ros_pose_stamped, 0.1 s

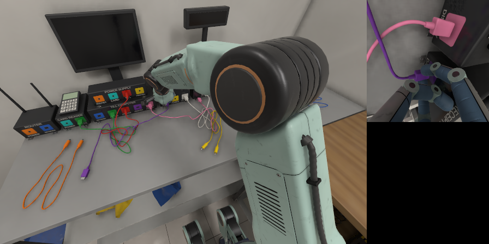R 644 70 44, 52 -14 -84, 81 -24 53, 23, tips 0 28 102, 9 -9 140, -17 -1 146. Base. Head -21 47. Camera 89 182 491, 64 -24 -73, -35 -94 0
pose: {position: {x: 0.6435, y: 0.0699, z: 0.0440}, orientation: {x: 0.768, y: 0.577, z: 0.169, w: 0.221}}
gripper: {position: 0.0232}
thumb: {thumb_x: 0.0000, thumb_y: 0.0283, thumb_z: 0.1025}
index: {index_x: 0.0090, index_y: -0.0094, index_z: 0.1402}
middle: {middle_x: -0.0174, middle_y: -0.0009, middle_z: 0.1461}
base: {forward: 0.0000, left: 0.0000, turn_left: 0.000}
head: {pan: -0.360, tilt: 0.820}

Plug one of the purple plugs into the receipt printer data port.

pose: {position: {x: 0.6480, y: 0.0672, z: 0.0441}, orientation: {x: 0.767, y: 0.576, z: 0.174, w: 0.224}}
gripper: {position: 0.0080}
thumb: {thumb_x: 0.0000, thumb_y: 0.0284, thumb_z: 0.1024}
index: {index_x: -0.0120, index_y: -0.0001, index_z: 0.1320}
middle: {middle_x: 0.0088, middle_y: -0.0030, middle_z: 0.1337}
base: {forward: 0.0001, left: 0.0000, turn_left: 0.000}
